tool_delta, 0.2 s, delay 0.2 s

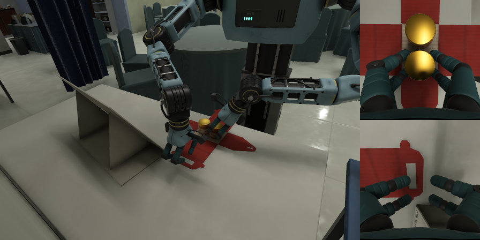R -27 469 465, 0 100 0, -58 0 -81, 27, tips 19 -21 109, 19 23 109, -19 22 109, -19 -22 109. L 106 465 599, -39 88 28, 58 0 81, 32, tips 18 24 131, 19 -24 131, -19 -25 131, -19 25 131. Base. Camera 1277, -4 56 82, 100 7 0

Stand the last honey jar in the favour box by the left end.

R500499520500500500496t500502500i500497500m500498500r500502500 L503500493500500500509t500504500i500496500m500496500r500504500 B500500500
